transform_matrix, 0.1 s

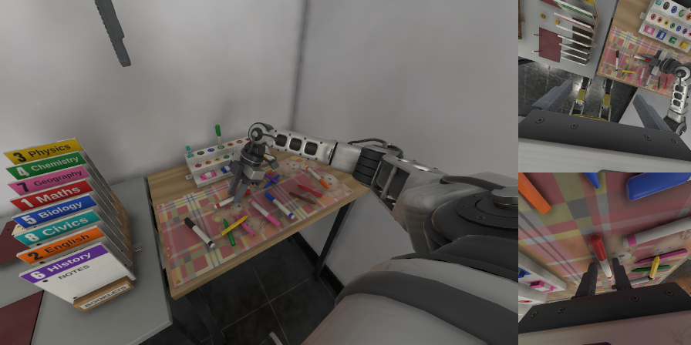R 491 -228 20, 1 50 -87, -100 2 0, 28. L 433 -11 420, 0 0 -100, 0 -100 0, 110. Base. Head -36 40. Camera 109 -49 460, 62 -45 -64, -58 -81 0
right matrix: -0.018 -1.000 0.012 0.491 -0.867 0.022 0.498 -0.228 -0.498 -0.002 -0.867 0.020; gripper: 0.028
left matrix: 1.000 0.000 0.001 0.433 0.000 -1.000 0.000 -0.011 0.001 0.000 -1.000 0.420; gripper: 0.110
base: 0.000 0.000 0.000
head: -0.621 0.698

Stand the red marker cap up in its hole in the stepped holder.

right matrix: -0.018 -1.000 0.013 0.491 -0.867 0.022 0.497 -0.228 -0.497 -0.002 -0.868 0.017
head: -0.622 0.696
